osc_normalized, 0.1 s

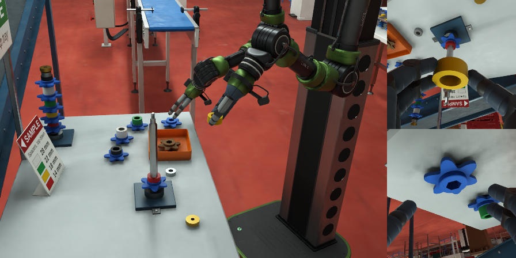R 386 -303 69, 46 -34 -82, 72 68 12, 82, tips 0 -50 145, 12 49 147, -12 48 146. L 547 233 309, 32 -36 -87, 75 66 0, 30, tips 0 24 145, 12 -23 146, -12 -24 146. Base. Camera 1108 1103 809, -44 -77 -46, -88 48 3

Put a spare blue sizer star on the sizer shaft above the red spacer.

[0.033, -0.025, -0.044, 0.000, 0.000, 0.000, -0.30, 0.000, 0.000, 0.000, 0.000, 0.000, 0.000, 0.000, 0.000, 0.000, 0.000, 0.000, 0.000, 0.000, 0.000, 0.000, 0.76, 0.000, 0.000, 0.000, 0.000, 0.000, 0.000, 0.000, 0.000, 0.000, 0.000, 0.000, 0.000]
